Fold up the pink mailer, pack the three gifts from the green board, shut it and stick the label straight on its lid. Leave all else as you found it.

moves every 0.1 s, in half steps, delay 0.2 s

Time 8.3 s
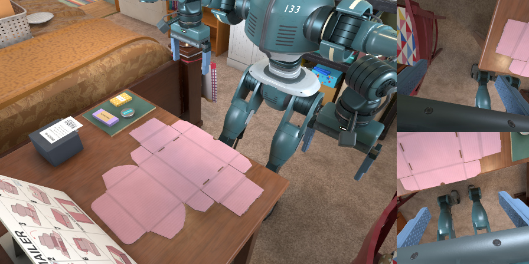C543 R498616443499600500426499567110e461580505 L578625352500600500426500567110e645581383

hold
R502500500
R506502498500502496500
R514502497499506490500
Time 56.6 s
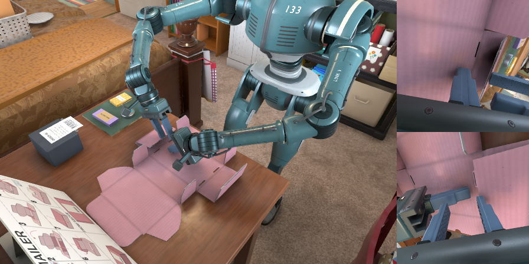C543 R479669418537587467435549558044e459610511 L481682417444566550451425544000e584626391

R493436510503494508500
R499442516509482519540
R504460524510462527540
R508480535508444533540e501464486
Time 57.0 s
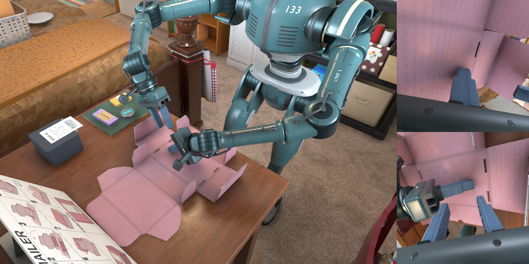C543 R478657420534589470431545556045e458606512 L481682417444566550451425544000e584626391

R507492539505432536536e500468494
R507498539504426534500e500472494
R514506535504424528500
R518514533504422522500
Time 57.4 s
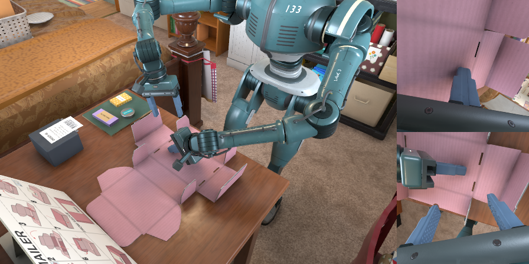C543 R480653428518597486404521520081e458598510 L481682417444566550451425544000e583625391

R522522532505420516500
R524526528505420512500
R522532526503424510500e503504492
R520540524503432508500e502506494
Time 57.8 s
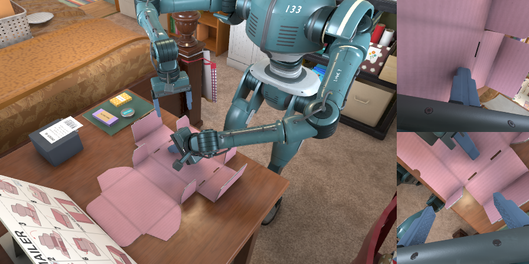C543 R485656436506600496408504462094e458596509 L481682417444566550451425544000e584625391

R515556517504454504500e502520494
R507566509502478502500e502528496
R502544504500492500500e502518496
R500514500
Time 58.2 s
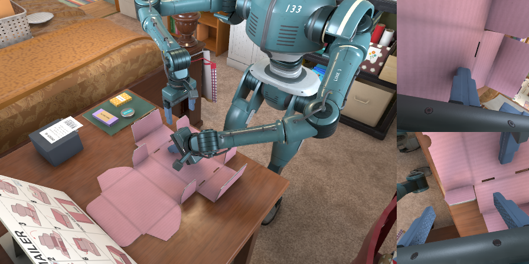C543 R489666440500600500432500427094e459598508 L481682417444566550451425544000e583625391

hold
hold
R496520498498500502500
R494538496
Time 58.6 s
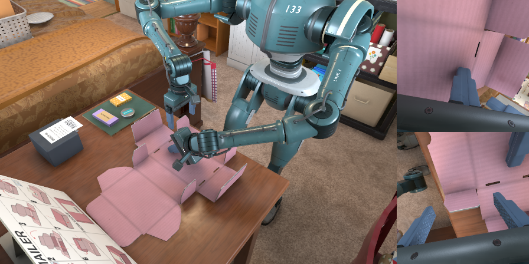C543 R490670441500600500433500425094e459600508 L481682417444566550451425544000e584626391

R496546496498500502500
R494542496496500502500
R491528491498500502500
R485512487
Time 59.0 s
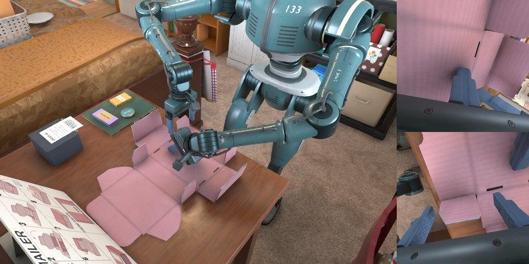C543 R489677440498600498434498425094e460604507 L481682417444566550451425544000e584625391

R487504487
R491500489
R491490489
R489480487
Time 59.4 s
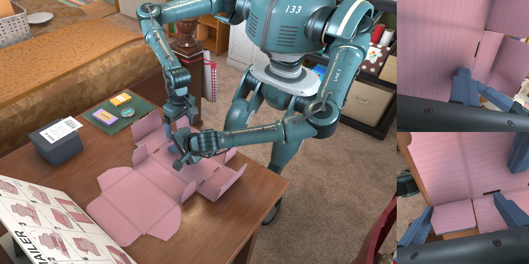C543 R488680438498600498434497425095e460606506 L480681417444566550451425544000e583625391

R485474485
R481472481
R478474476
R476476472
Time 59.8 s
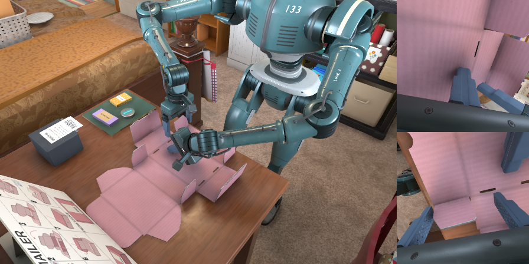C543 R487676437499600499434498425096e460604506 L480681417443566549451424544000e583626391

R470478468496502504500
R466482466494502506500
R467488464489500507500e503488490
R465494463487500509500e503488490
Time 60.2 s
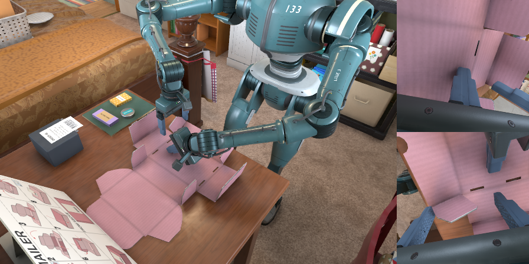C543 R484670433499600499433499425096e461602504 L480681416442566549452425544000e583626391

R465502463487500511500
R466510466487500511500
R468516468489500511500
R470520472489500511500
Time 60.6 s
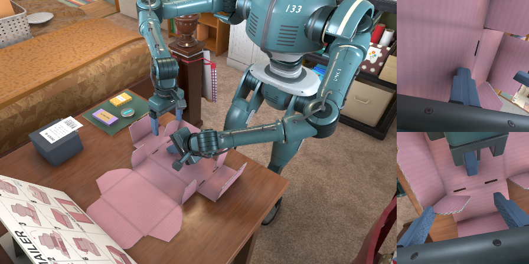C543 R478665426495600494434492425095e461599501 L480681416442565549452424544000e583625391

R476524476
R481522485
R488504493504502498500
R490484495511500491516
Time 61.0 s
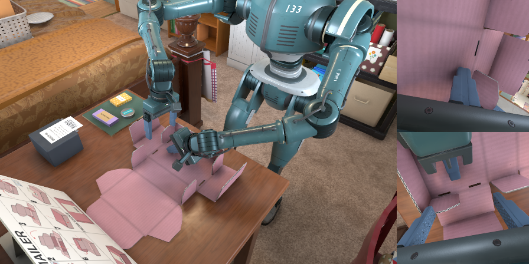C543 R473665421491599490434487426094e462599499 L480681416442565549452424544000e583626391

R478468476511500489500
R463470459511500491500
R450494444
R446522440500500498500
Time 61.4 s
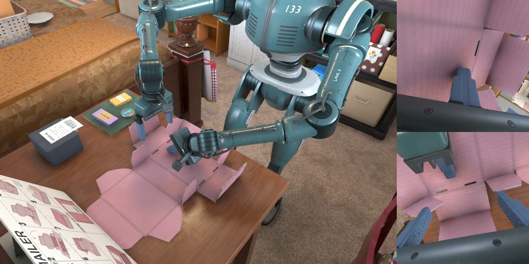C543 R469660417499600499433498426110e465598494 L480681416442565549452424544000e583626391

R459550457
R478560476
R491544489
hold
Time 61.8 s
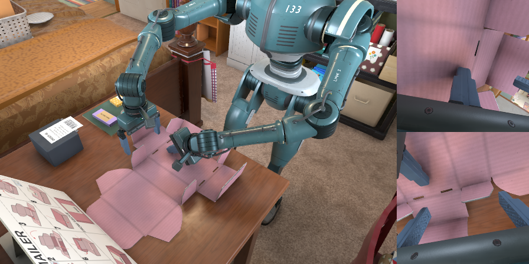C543 R460666407501600500433501426110e474602481 L480681416443565549452424544000e583625391

hold
hold
R498520498502498498500
R496536498504496498500
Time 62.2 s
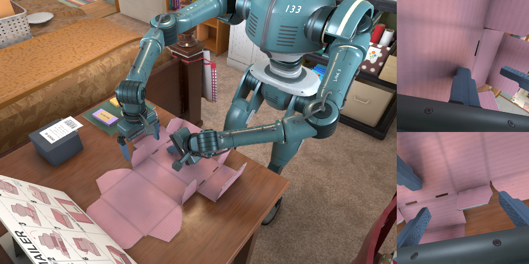C543 R459670407500600500433500426110e476605479 L480681416443565549452424544000e583625391

R498542498504496496500
R498540498502496496500
R504528504
R509512513e479496517
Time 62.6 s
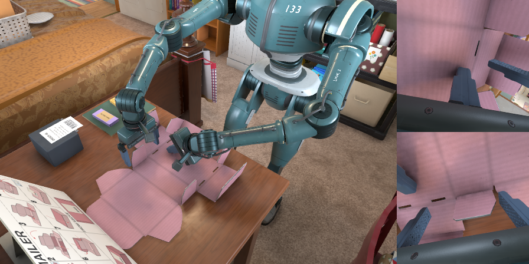C543 R459677406502600502435503424110e480608476 L480681416443565549452424544000e583625391

R507504513
R507500511502500500500
R509492509
R509484511
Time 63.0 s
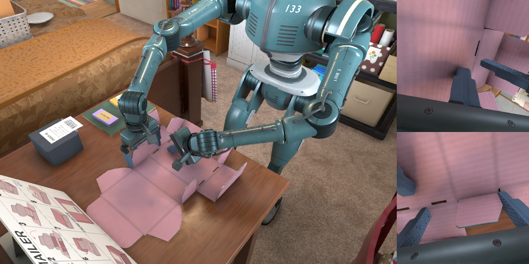C543 R460679408502600502436502424110e478609478 L480682417443566550452424544000e583625391

R511478515
R515478517
R519478521504498496500
R520480526509498493500
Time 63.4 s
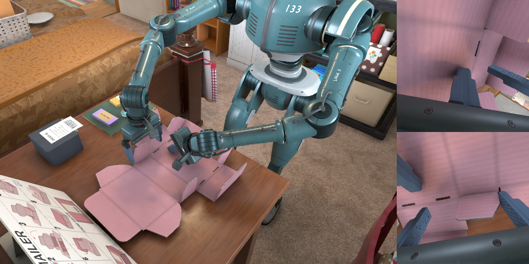C543 R461674409501600501436501424110e475606481 L480682418444565551452424544000e583625391

R524482528513500489500
R528482530517500485500
R530486534521500481500
R529492536523500482500
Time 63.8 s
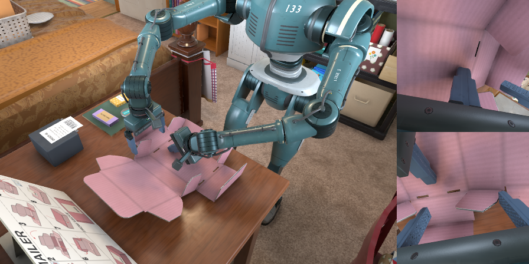C543 R465668413504600504436505423110e471603484 L481682418444566551452424544000e583625391

R529500536523500484500
R529508536519500485500
R529518536
R528528534506498496500e484506525
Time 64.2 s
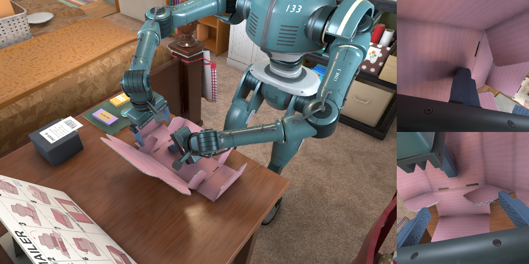C543 R470662419512598515437519425110e471601484 L481682418444566551452424544000e583626391

R526530532500498500500e480506531 L502524498498498496500
R524530530498498500500e479506535
R515526519
R507520511506500494500
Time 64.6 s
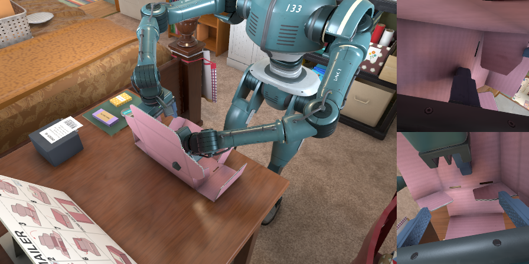C543 R475663425510599511437515424110e466601491 L481681418444565550452424544000e583626391

hold
hold
R509518515
R516518523506500496500
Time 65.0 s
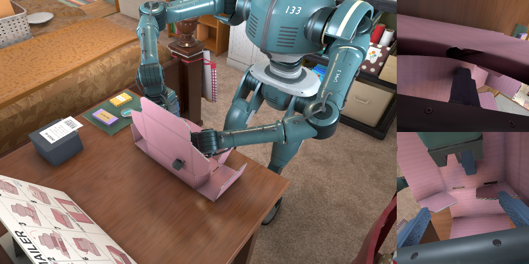C543 R476664426509599510436514424110e465600494 L481681418443565550452424544000e584626391

R515526521500502502500
R511534515494504506500
R502530506500504502500
R490526493506502496487
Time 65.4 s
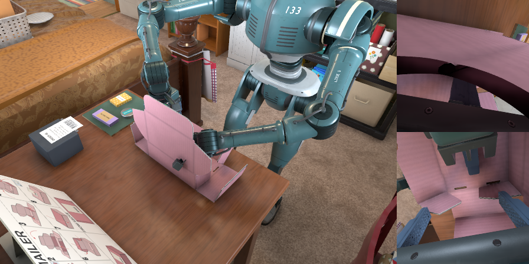C543 R478665428505600505435507424110e463600497 L481682418444565550452424544000e584626391

R485524487506502494500
R485526487506502494476
R487528489
R487530491500500500481
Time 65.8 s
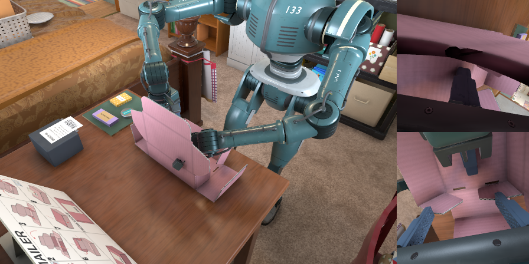C543 R477665427506600507434509425094e463601497 L481681418443565550452424544000e584626391

R487532489496500504500
R489532491493500508489 L502522496
R490534493491500507500 L509508491
R492534497491500507488 L517488485496500496540e515472483
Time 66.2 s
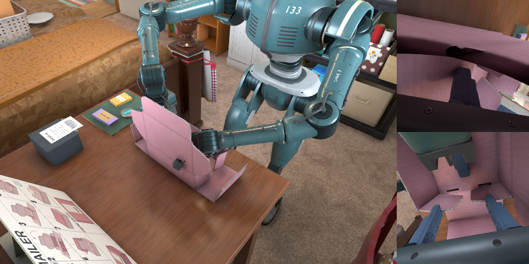C543 R475666424504600505434506425065e464601495 L481681418443565550452424544000e584626391

L536466477485504491540
R500530504 L546440475471510490540
L554436474461520487540
L556442470455532489540
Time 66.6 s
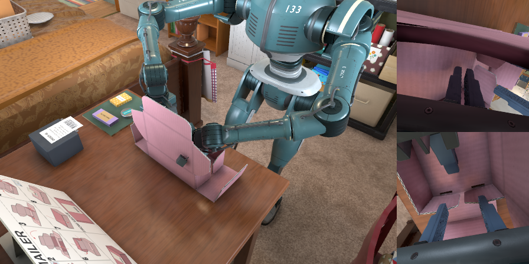C543 R474666423500600499434499425050e464601496 L486676414447571546450430551011e586620387

L552456468451546490540
L548468467448556492539
L547476465448562492500e500446496
L543482465453564491500e500448500
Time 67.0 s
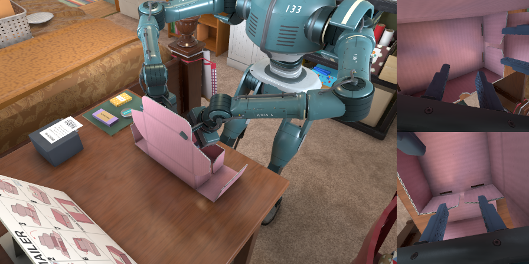C543 R474666423500600499434499425050e464601496 L498664408462588529465458584047e591602381

L537488465461568487500
L533494464467572486500
L531498462471572484500
L529502460475572482500e490484505
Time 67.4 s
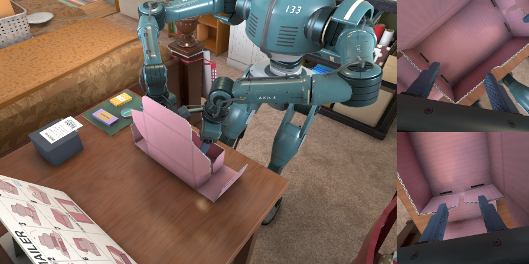C543 R474666423500600499434499425050e464601496 L508660401480597512512491599072e591592381

L525506458481566481500e483488507
L519510461487556481500e483496507
L508508476495532490500
L501506492498510496500
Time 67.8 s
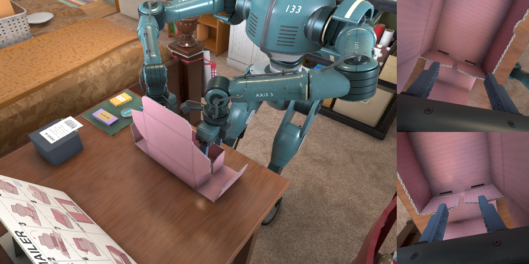C543 R474666423500600499434499425050e464601496 L514660392496600501559502581072e589589382

hold
hold
L498502498
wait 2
L496504498
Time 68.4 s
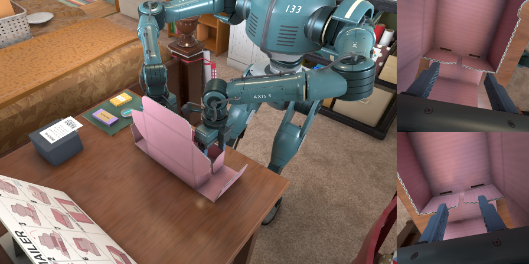C543 R474666423500600499434499425050e464601496 L515660390499600499566501575072e587589382

hold
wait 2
L494520496502502498500
L491538491504502496500
L492542493
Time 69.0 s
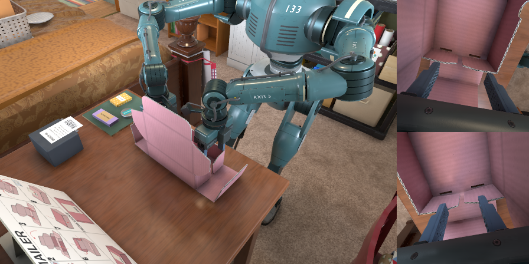C543 R474666423500600499434499425050e464601496 L515661390499600499566501575072e587589383

R500524506502500498509 L496536498
R501492508502502498500 L498526500
R503458514502506496500 L500534500500500500492
R497432520495524492500 L502536500500500500500
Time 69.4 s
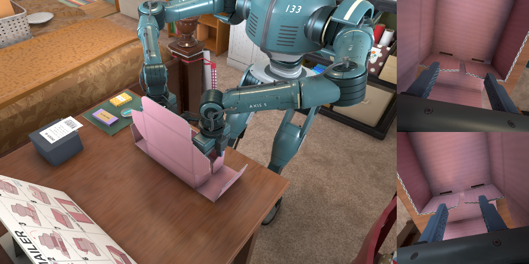C543 R473666423499600499434499425054e463601496 L513667389500600501566499575074e585594383

R492432527491546483512 L502538502500500498493
R490452529492564477500e475484562 L502538502
R491470519494574475500e482490555
R492480503500578476500
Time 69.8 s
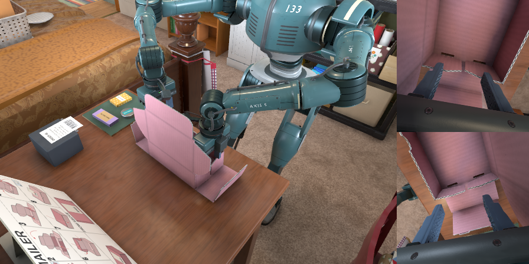C543 R474654428506600495421502439067e460597505 L513667389499600499566501575061e585594383

R495486490506580474500
R497490484510582475500
R497492484510582477500e498496506
R495492486510580479500
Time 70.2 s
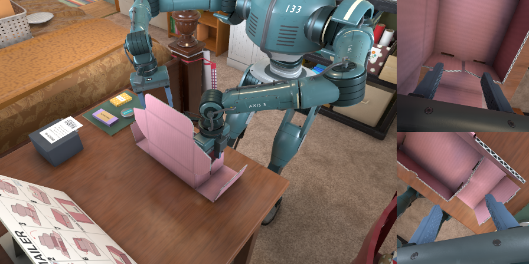C543 R473648430520597486402519493071e458596513 L513667389500600499566501575061e585594383

R487492491509574481500
R467504514511554491500
R447520536512532499500
R443548540504514496500
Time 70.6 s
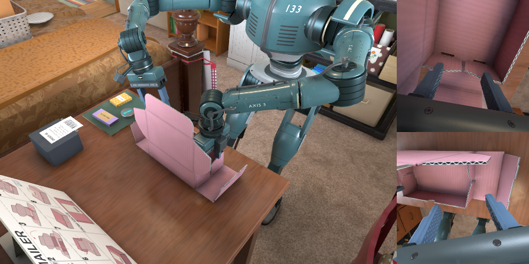C543 R472645428526594478420534550071e457596515 L513667389500600499566501575061e585594383

R452574531493504489500
R477594510487500485500e500544528
R501600490487500483500e504546502
R516592479491500487500
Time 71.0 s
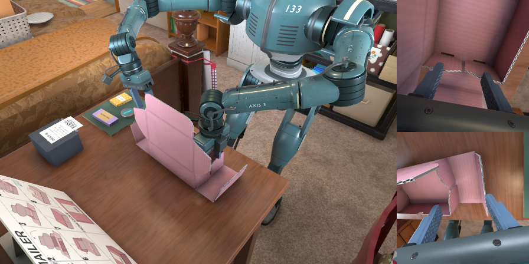C543 R461655436527593476430536562071e456600523 L513667389500600499566501575061e585594383

R520576477494500494500
R511542485
hold
hold
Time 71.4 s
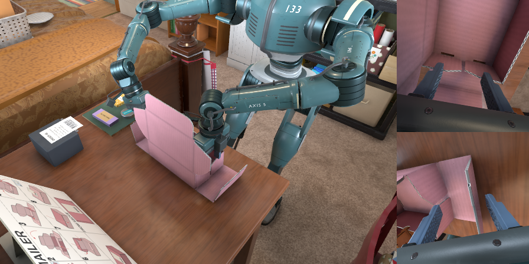C543 R463674433535588469434547559071e457610522 L513667389500600499566501575061e585594383

R498502498
R500504498
R504512496500502500500
R508518495500504500500
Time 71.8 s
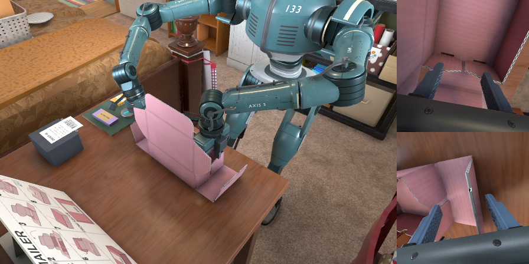C543 R464675433535588469434547559071e457611521 L513667389500600499566501575061e585594383

R513514491
R511504487500500498500
R509490489495500492500 L502536502
R509474489487500485500
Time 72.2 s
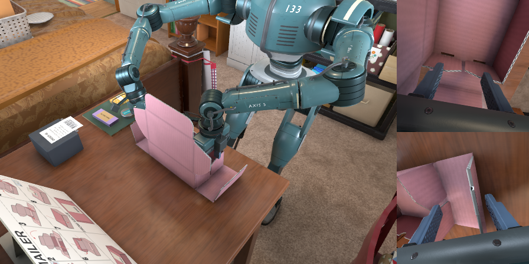C543 R465677432534588468435547560070e458612522 L513667389500600499566501575061e585594383

R509466489483500483500
R507462488483498483500
R509464487487498483500
R507470486489500485511
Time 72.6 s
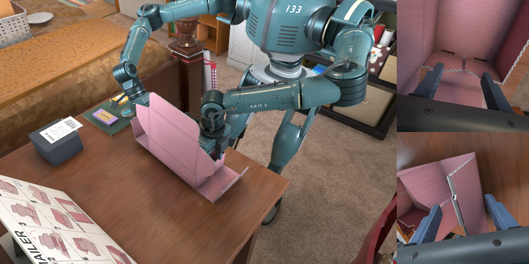C543 R467673431541583462439556557070e458613524 L514667388501600498566501575061e585594383

R496488498491500489500
R485508509493500491517
R483528511494500494500
R492538503496500496500e504514502
